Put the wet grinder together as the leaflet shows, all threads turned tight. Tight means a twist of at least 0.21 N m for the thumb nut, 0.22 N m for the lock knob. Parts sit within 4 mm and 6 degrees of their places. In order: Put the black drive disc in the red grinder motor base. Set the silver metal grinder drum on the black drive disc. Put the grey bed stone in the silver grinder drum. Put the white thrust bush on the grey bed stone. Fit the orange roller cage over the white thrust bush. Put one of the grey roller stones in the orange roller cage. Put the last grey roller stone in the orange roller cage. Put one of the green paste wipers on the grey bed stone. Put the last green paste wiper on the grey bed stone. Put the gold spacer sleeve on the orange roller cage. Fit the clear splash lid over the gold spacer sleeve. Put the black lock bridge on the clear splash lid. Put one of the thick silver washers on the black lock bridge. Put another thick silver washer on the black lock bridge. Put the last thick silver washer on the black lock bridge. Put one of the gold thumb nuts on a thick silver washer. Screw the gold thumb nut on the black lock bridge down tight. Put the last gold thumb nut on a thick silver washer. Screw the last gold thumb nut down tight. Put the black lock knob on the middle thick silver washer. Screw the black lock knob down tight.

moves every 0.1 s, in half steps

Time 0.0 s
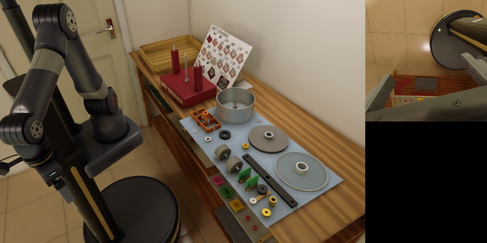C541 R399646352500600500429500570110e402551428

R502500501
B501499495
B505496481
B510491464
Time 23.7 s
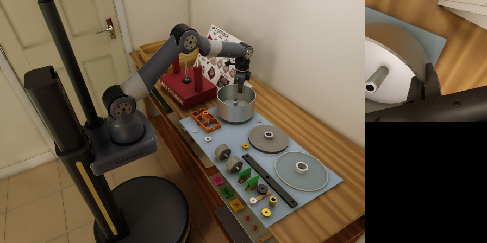C541 R561687522500600501541499591002e493593485

R497484498
hold
hold
R498482496493500503500
R498464496
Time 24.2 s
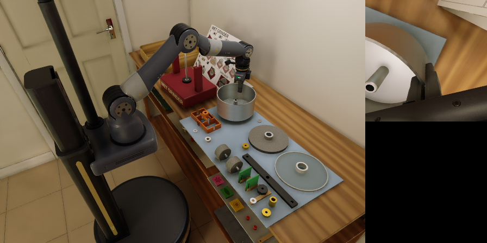C541 R560686522500600500541500591002e492593485

R497438498
R497420498
R496404499496502502500
R492396502496504502500
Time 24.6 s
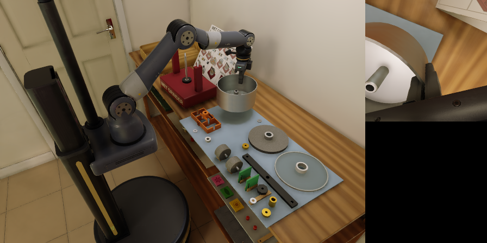C541 R560670523499600499542501591002e489588483

R486392507497510501500
R480394511497514501500
R473396515497518501500
R467400521497522501500
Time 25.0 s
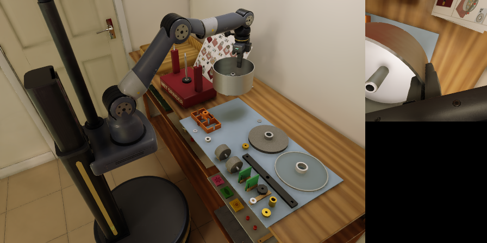C541 R557648526499600500551501586002e484581483

R460408526497528501500
R456418528496532502500
R454434529496534502500
R453446531497534501500
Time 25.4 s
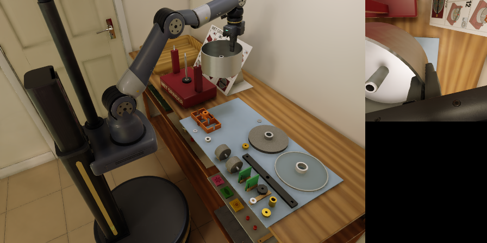C541 R548631532499600499571501570002e478577485

R453458531497534501500
R453466531496534502500
R453476531496534502500
R453480531498534503500
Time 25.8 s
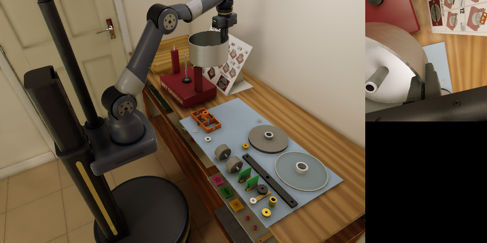C541 R538624540501600499587500548002e472573487

R451484529498534503500
R451490529498534503500
R453492531498534503500
R453492531498534503500
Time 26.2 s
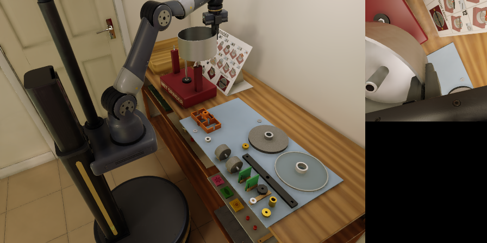C541 R528623547501600498597500523002e467571489

R453494531499534504500
R451494529499534504500
R451496529499534504500
R454498529499532504500
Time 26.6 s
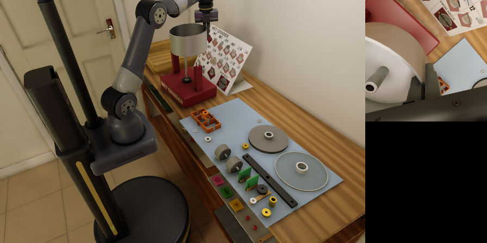C541 R518623555501600498600499496002e462569492

R468506519499522504500
R480512508501514503500
R490508500
R495498497501500506500
